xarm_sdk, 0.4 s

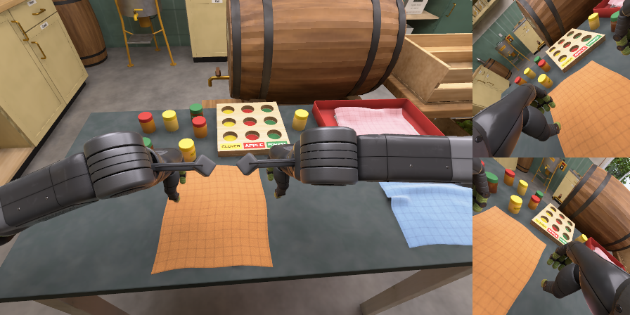R 420 -107 98, 0 2 -100, 100 5 0, 32, tips 15 24 125, 21 71 126, 4 71 125, -12 71 122, -28 73 109. L 421 107 97, 0 -3 -100, -100 4 0, 31, tips 15 -24 125, 21 -70 126, 4 -70 125, -12 -70 122, -27 -73 109. Base. Head -3 42. Camera 117 -1 512, 68 -4 -73, -5 -100 1
right.set_servo_cartesian([419.6, -106.9, 97.7, -179.8, -1.3, 92.9])
right.set_gripper_position(281)
right.move_thumb(15.0, 23.8, 124.8)
right.move_index(21.0, 70.6, 125.6)
right.move_middle(3.8, 70.5, 125.5)
right.move_ring(-12.2, 71.3, 121.6)
right.move_little(-27.8, 73.1, 108.8)
left.set_servo_cartesian([420.6, 107.3, 96.8, -179.9, -1.7, -92.6])
left.set_gripper_position(277)
left.move_thumb(14.6, -23.8, 124.5)
left.move_index(20.6, -70.0, 125.8)
left.move_middle(3.8, -70.2, 125.5)
left.move_ring(-12.3, -70.5, 122.1)
left.move_little(-27.4, -72.9, 109.1)
base.move(0.0, 0.0, 0.0)
head.move(-3.0, 42.1)

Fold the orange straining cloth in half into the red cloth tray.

right.set_servo_cartesian([420.0, -108.4, 97.4, -179.8, -1.5, 92.9])
right.set_gripper_position(283)
right.move_thumb(15.1, 23.6, 124.8)
right.move_index(21.0, 70.9, 125.6)
right.move_ring(-12.1, 71.4, 121.6)
right.move_little(-27.8, 73.3, 108.8)
left.set_servo_cartesian([421.1, 105.8, 96.9, -179.9, -1.6, -92.6])
left.move_thumb(14.7, -23.6, 124.5)
left.move_little(-27.1, -73.1, 109.0)
base.move(-2.3, 37.7, 0.1)
